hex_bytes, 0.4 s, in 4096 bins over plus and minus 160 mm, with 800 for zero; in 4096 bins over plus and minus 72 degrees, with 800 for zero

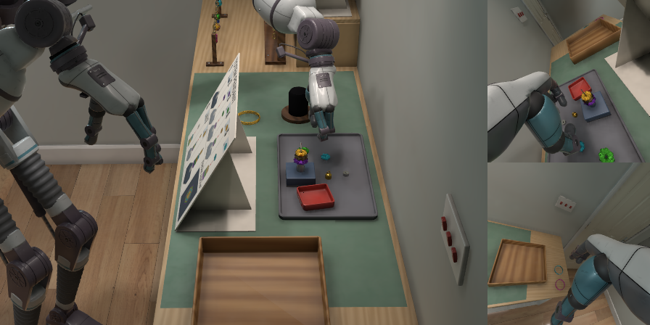R -233 730 1132, 0 100 0, 85 0 -52, 119, tips 21 -14 152, 30 130 154, 6 130 155. L 172 1038 1659, 1 100 0, -17 0 99, 26, tips 24 -25 134, 25 -90 135, 9 -54 93. Base. Camera 1150, -1 56 83, 100 2 0

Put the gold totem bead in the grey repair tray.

8008008008008008000008008008008008008008008008009F06267B5800800800C6A800800800800800800800800800800800800
